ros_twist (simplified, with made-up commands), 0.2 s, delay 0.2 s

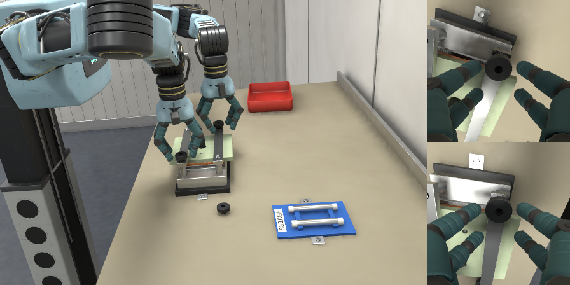R 308 -111 98, 0 0 -100, -99 -17 0, 37, tips 19 -27 131, 19 27 131, -19 26 131, -19 -26 131. L 399 30 98, 0 0 -100, 95 32 -1, 37, tips 18 26 131, 19 -26 131, -19 -26 131, -19 27 131. Base. Camera 459 -1001 530, -7 90 -42, 99 4 -9

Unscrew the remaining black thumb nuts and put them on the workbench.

right_twist: {linear: {x: 0.032, y: -0.028, z: 0.001}, angular: {x: 0.00, y: 0.01, z: -2.26}}
right_gripper: {position: 0.037}
right_thumb: {thumb_x: 0.000, thumb_y: 0.000, thumb_z: 0.000}
right_index: {index_x: 0.000, index_y: 0.000, index_z: 0.000}
right_middle: {middle_x: 0.000, middle_y: 0.000, middle_z: 0.000}
right_ring: {ring_x: 0.000, ring_y: 0.000, ring_z: 0.000}
left_twist: {linear: {x: -0.033, y: 0.023, z: -0.005}, angular: {x: 0.00, y: 0.00, z: -2.22}}
left_gripper: {position: 0.037}
left_thumb: {thumb_x: 0.000, thumb_y: 0.000, thumb_z: 0.000}
left_index: {index_x: 0.000, index_y: 0.000, index_z: 0.000}
left_middle: {middle_x: 0.000, middle_y: 0.000, middle_z: 0.000}
left_ring: {ring_x: 0.000, ring_y: 0.000, ring_z: 0.000}
cmd_vel: {linear: {x: 0.000, y: 0.000}, angular: {z: 0.00}}
